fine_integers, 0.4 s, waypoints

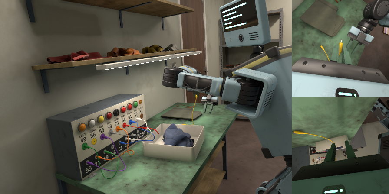R 479 -107 110, -24 76 -60, -95 -31 0, 30. L 523 -47 239, 37 -56 -74, -84 -54 0, 11. Base. Camera -330 1144 560, 74 -64 -20, -66 -74 -10
47912,-10739,11041,-19585,14262,9695,2951,52312,-4740,23907,23303,-12697,8965,1057,0,0,0

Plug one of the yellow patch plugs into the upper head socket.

47858,-7902,8218,-18454,14070,10343,2951,47229,-6814,35015,18915,-16691,7636,0,3,4,1
